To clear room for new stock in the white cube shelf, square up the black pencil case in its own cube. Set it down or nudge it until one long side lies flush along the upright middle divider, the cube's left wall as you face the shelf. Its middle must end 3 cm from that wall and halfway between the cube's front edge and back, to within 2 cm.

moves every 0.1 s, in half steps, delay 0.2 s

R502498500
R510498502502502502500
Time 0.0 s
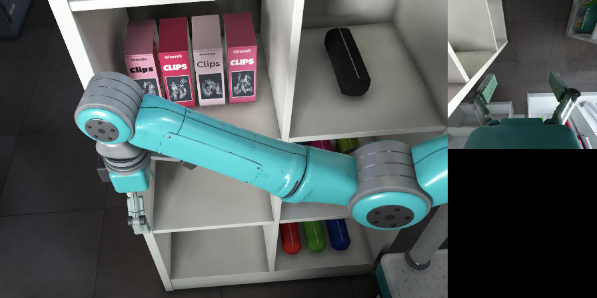C551 R458659346500600500507500400096

R521498507503506507500
R536500514505512513500
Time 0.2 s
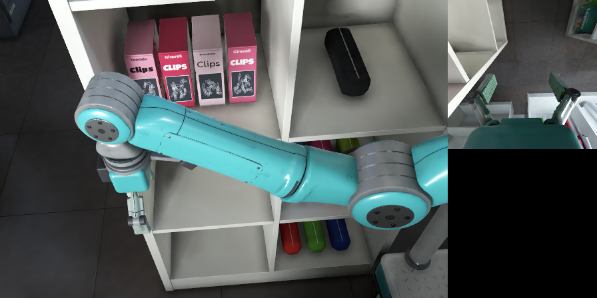C551 R459659347499600501505501400096

R549502519506518518500
R561504522508522520500
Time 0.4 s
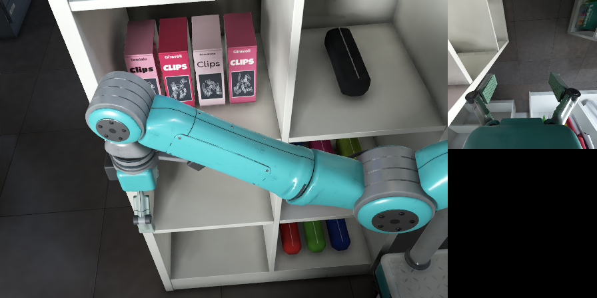C551 R462659348494600502501502400096

R570504526507526522500
R577504529507528522500
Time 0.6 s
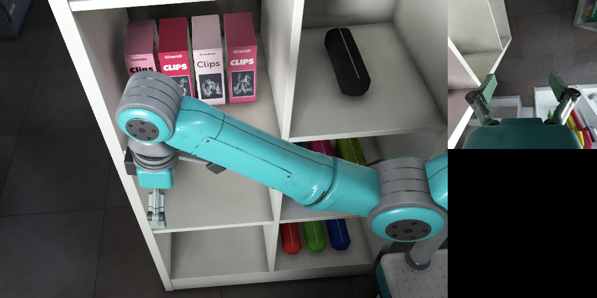C551 R468660350487599506493505400096

R579504530506526520500
R579504530506526520500
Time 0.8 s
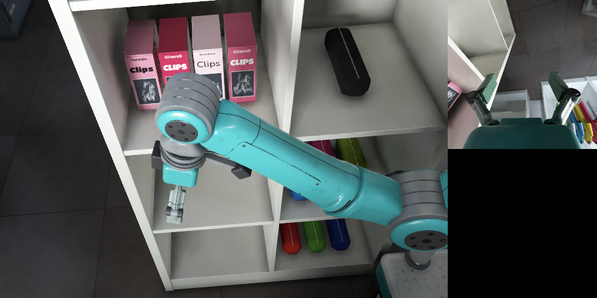C551 R479660354477597511479507402096

R581506532504528517500
R585506533502530517500
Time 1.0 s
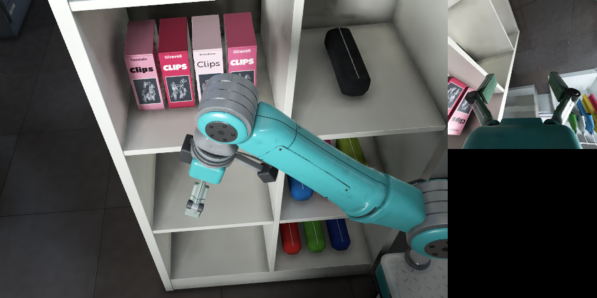C551 R486661357472595515472506404096

R589504534502530517500
R591504532503532515500
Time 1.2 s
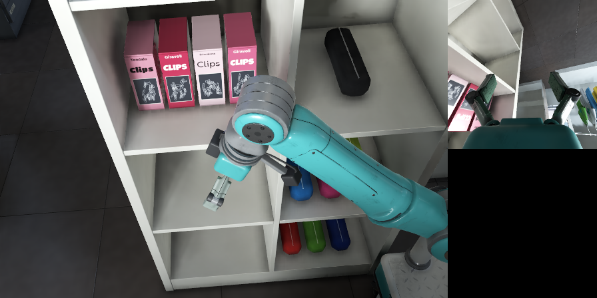C551 R495661360468593519460505408096

R593506535501532513500
R595506535502532511500
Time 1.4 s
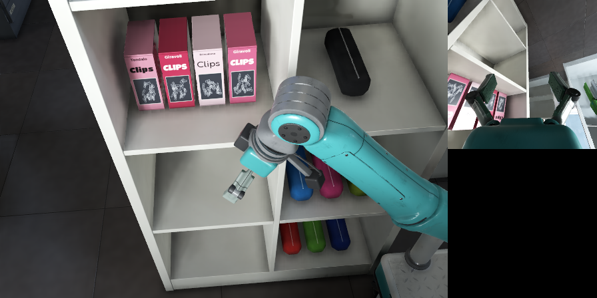C551 R507662365464590525447502415096

R597506536500532510500
R597508536500532508500
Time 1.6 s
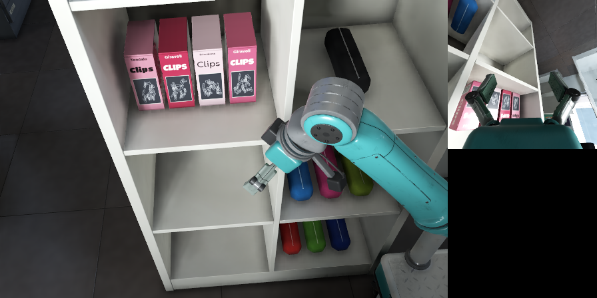C551 R518663369463588529437499423096

R597508536501534506500
R597506536501534504500
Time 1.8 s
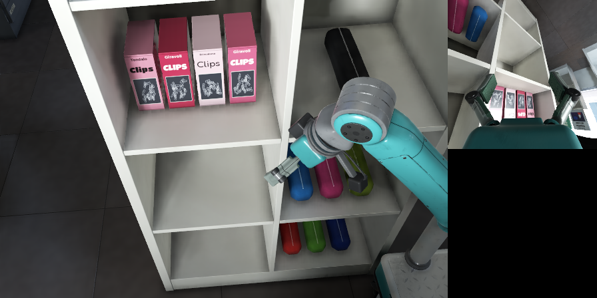C551 R526664372464587532430497429096

R594506537501532504500
R591506543499532504500
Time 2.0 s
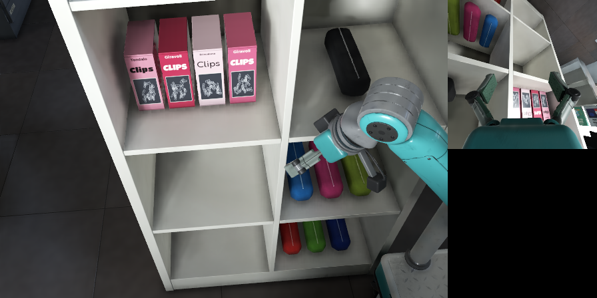C551 R539665377467586538420495441096

R585506550499532504500
R575506560500534502500
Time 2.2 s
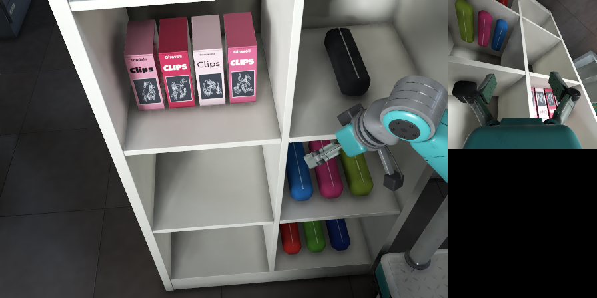C551 R547665380469586540415493448096

R562504571498534500500
R550502581497532495500
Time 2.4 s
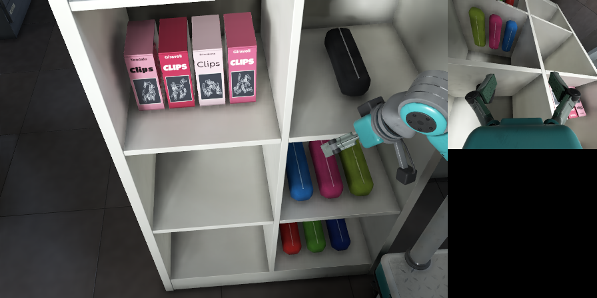C551 R555666387473586543409492460096

R540502589495530493500
R528502586495528493500
